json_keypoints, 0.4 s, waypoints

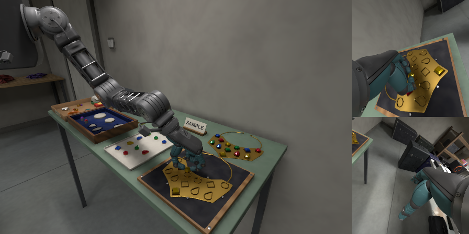R 383 70 203, 0 0 -100, 100 0 0, 96, tips 15 -12 123, 21 106 124, 4 106 125, -13 107 122. L 570 545 32, -1 0 -100, -63 -78 0, 6, tips 18 -32 107, 19 -60 108, 7 -45 63, -10 -43 56. Base. Camera 948 322 394, -83 40 -39, 44 90 -2
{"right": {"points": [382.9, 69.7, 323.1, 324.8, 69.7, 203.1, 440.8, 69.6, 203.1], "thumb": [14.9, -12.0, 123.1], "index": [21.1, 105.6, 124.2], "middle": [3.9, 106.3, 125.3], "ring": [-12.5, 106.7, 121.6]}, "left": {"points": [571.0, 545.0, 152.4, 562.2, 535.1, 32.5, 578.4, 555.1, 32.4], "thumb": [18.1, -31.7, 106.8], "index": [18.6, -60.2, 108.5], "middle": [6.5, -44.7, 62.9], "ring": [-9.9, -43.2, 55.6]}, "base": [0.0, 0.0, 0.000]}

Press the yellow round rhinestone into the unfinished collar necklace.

{"left": {"points": [570.1, 546.3, 139.4, 563.2, 538.6, 19.4, 575.6, 554.2, 19.4], "thumb": [18.7, -39.6, 102.8], "index": [20.0, -51.2, 103.5], "middle": [6.6, -44.7, 62.8], "ring": [-9.8, -43.3, 55.5]}}
